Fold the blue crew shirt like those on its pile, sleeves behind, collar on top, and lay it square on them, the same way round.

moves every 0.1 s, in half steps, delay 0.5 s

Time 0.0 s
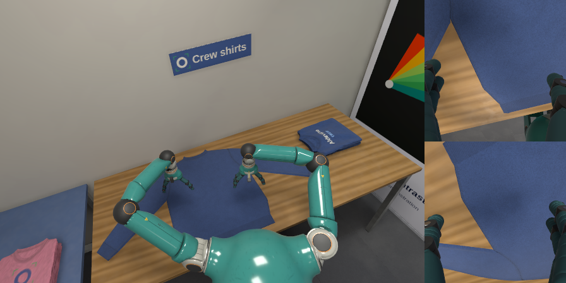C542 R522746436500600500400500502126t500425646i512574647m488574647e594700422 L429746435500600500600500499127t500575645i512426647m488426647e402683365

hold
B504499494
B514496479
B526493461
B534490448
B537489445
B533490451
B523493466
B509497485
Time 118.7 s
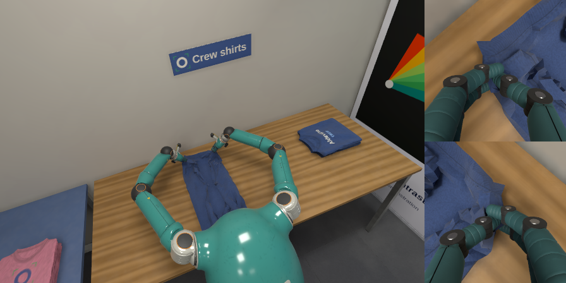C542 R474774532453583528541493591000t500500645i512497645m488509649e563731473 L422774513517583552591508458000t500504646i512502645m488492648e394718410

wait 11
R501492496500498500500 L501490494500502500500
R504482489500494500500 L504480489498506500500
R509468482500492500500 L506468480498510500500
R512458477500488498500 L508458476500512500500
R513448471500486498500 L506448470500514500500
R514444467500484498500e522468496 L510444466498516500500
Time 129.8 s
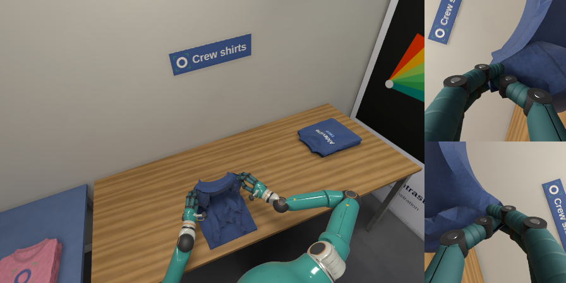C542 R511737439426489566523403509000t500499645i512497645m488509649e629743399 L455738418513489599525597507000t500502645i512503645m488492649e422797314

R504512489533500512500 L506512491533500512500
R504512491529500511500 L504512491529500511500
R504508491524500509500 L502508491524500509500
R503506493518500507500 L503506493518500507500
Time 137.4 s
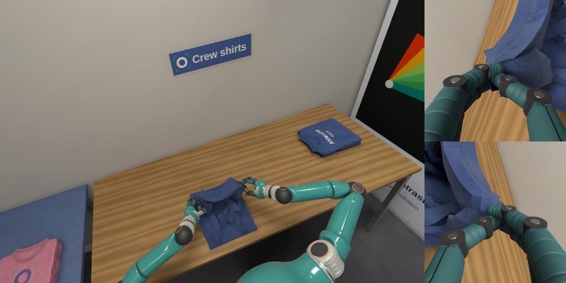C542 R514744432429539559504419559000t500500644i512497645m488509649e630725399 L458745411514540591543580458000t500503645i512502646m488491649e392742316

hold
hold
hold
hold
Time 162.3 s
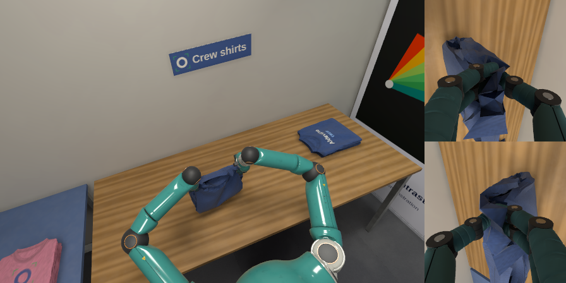C542 R510718443481584551529554421000t500488644i512504647m488506645e588703412 L452718421481584551471446579000t500508643i512496647m488492643e413694342

R502462498e500462482 L502462498e512462487
R500464500e500460478 L500464500e516460487
R498464502500500500500e499458474 L498464502e519460482
R499482504498500498500e497468472 L498482502498500498500e521468484
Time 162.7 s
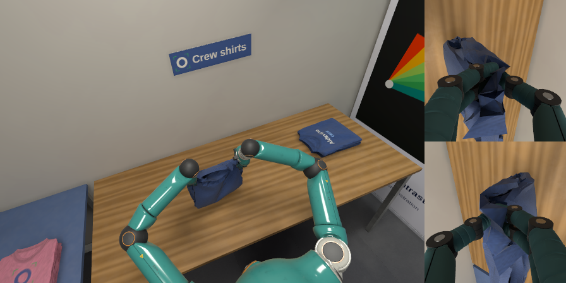C542 R510708442481584551530554421000t500488644i512504647m488506645e587694410 L452707421481584551471445579000t500508643i512496647m488492643e415686341

R497502507496500499500e495484476 L497502507495500497500e518484488
R499514506e496502491 L497514507e510500498
L497516505
R500502502500500500500
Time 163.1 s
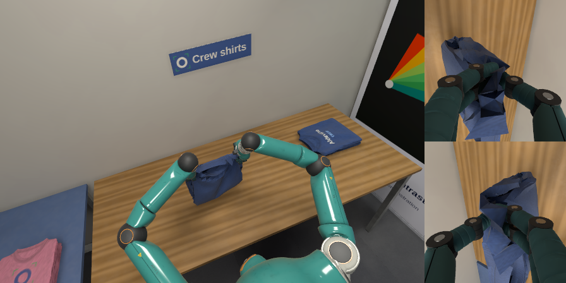C542 R510697442481583552529555422000t500488644i512504647m488506645e587683404 L452697421480583552471444578000t500508643i512496647m488492643e419675337

hold
hold
hold
hold
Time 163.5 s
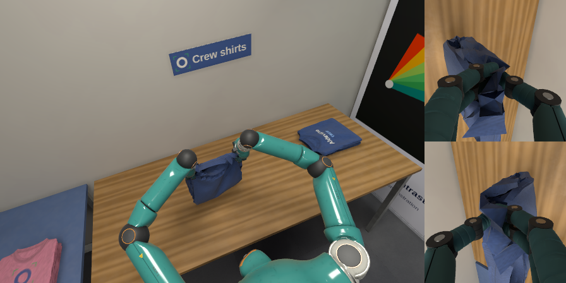C542 R510700443482585549530553420000t500488644i512504647m488506645e587681401 L452699422482585550470447580000t500508643i512496647m488492643e421673336

hold
hold
L502496498500500500500
hold
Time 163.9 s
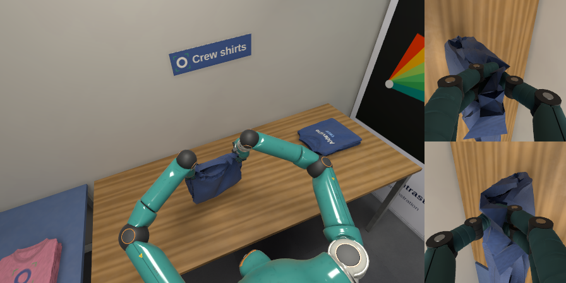C542 R510699443481585550530553421000t500488644i512504647m488506645e587682401 L452698422481584550471446579000t500508643i512496647m488492643e421673336

hold
hold
hold
hold
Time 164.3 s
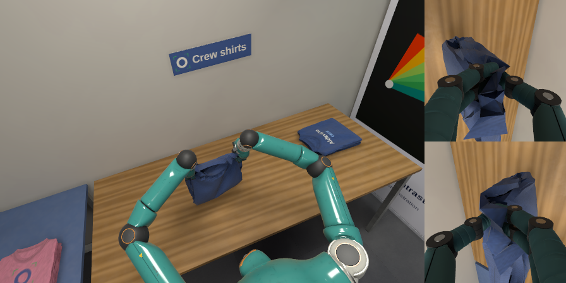C542 R510699443481585550530553421000t500488644i512504647m488506645e587682402 L452698422481585550471447579000t500508643i512496647m488492643e421673336

hold
hold
hold
hold
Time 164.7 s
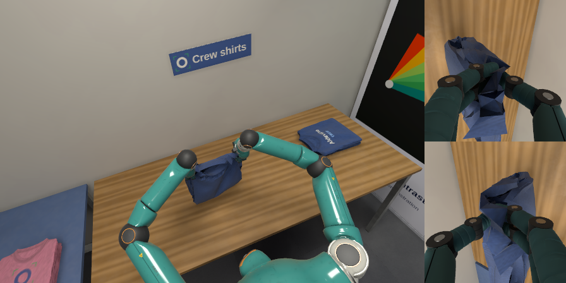C542 R510699444481585550530553421000t500488644i512504647m488506645e587682401 L452698422481585550471447579000t500508643i512496647m488492643e421673336

hold
R501498496500504500500 L498498502500502502500
R502496491498508502500 L497498505498506502500
R505496485499510504500 L497498507498510502500
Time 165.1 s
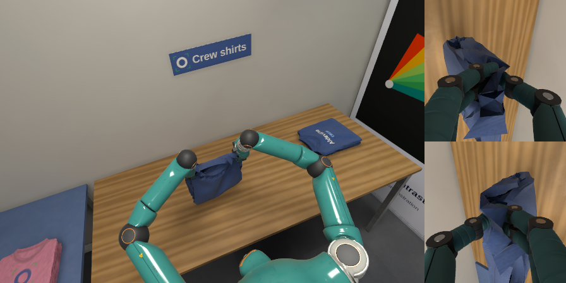C542 R510699443481585550530553421000t500488644i512504647m488506645e587682401 L452698422481585550471447579000t500508643i512496647m488492643e421673336

R506496480499514504500 L498496511497514505500
R508498476497518507500 L496498513497518507500
R505496473497520507500e504486497 L497498515497520507500
R505496473495520507500e507474495 L497498515497520507500
R505496473495520507500e509470492 L499496515495522507500
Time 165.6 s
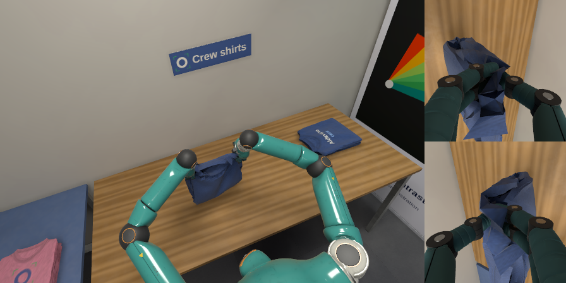C542 R510699443482585550527553419000t500488644i512504647m488506645e586682401 L452698422482585550473447580000t500508643i512496647m488492643e421673336

R507498472497522507500e509472492 L499496516497522507500
R505498473497522507500e505480495 L499498516500520508500
R503498473498520509500e503480495 L499500516498520509500
R502498471498520509500e503476493 L502498518498520509500
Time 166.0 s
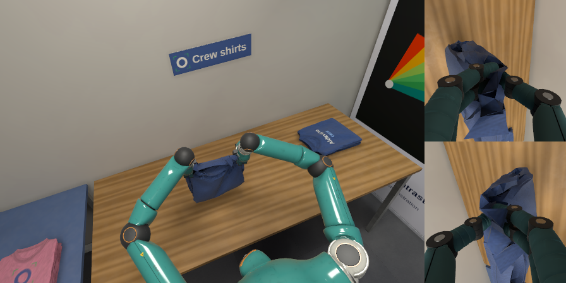C542 R511698438485585550515552416000t500488644i512504647m488506645e587681401 L451698425484585550485448584000t500508643i512496647m488492643e422674337

R500496471498520509500e498478492 L503496518499520506500
R500498471497520507500e496478493 L503498516499520506500
R499498472497520507500e496474491 L503498516500520508500
R499500472500520508500e496478493 L505500517500520508500
